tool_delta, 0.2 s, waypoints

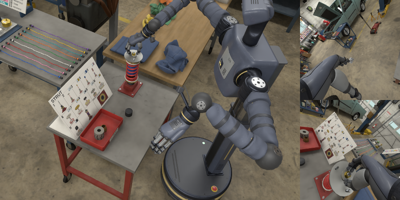R 38 1198 1401, 0 100 0, -99 0 -11, 27, tips 15 26 125, 23 68 126, 6 68 125, -10 41 66, -21 38 59. L 172 960 626, 0 100 0, 87 0 50, 96, tips 15 12 123, 21 -106 124, 4 -106 125, -13 -107 122, -28 -104 102. Base. Camera 1512, 9 76 65, 99 -11 0

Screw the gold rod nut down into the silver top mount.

R500501500500500501500t500500500i500500500m500500499r500500500l501501500 L500500500 B500500500
